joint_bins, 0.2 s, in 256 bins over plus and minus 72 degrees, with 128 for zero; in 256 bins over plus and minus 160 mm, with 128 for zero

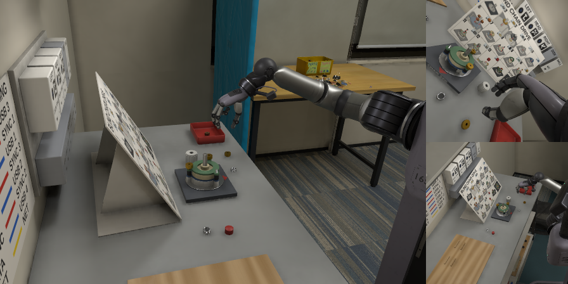R joints 114 133 90 113 -98 -69 -2, 271 -538 124, 11 -4 -99, 93 -34 12, 34, tips 13 16 105, 20 62 106, 5 62 105, -8 34 56. Torso joints 657. Base. Camera 872 263 546, -51 -74 -43, -83 56 4

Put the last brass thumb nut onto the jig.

132 125 123 109 149 118 84 108 128 128 128 128 128 128 128 128 128 128 128 128 128 128 128 128
